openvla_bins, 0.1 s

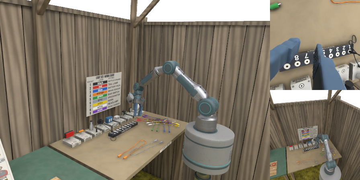R 5 219 1825, -11 98 -15, -79 -18 -58, 34. Base. Camera 1619, 5 -97 -23

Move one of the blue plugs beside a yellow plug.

139 131 129 119 132 125 97 128 128 128
